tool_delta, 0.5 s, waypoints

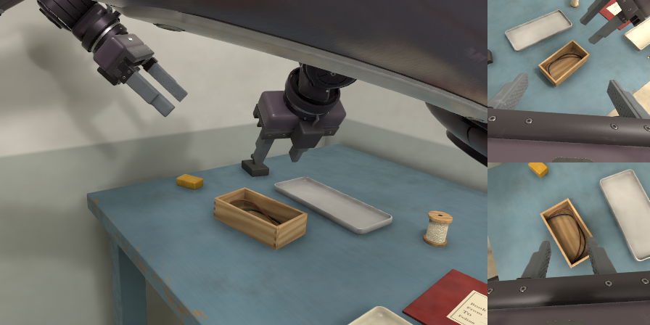R 61 192 600, -20 79 58, 94 -1 33, 50. L -108 124 650, 75 67 -2, -3 0 -100, 110. Camera 345, 2 33 94, 100 -5 0

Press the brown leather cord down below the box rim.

R497500487501499500500 L499499500500500500500
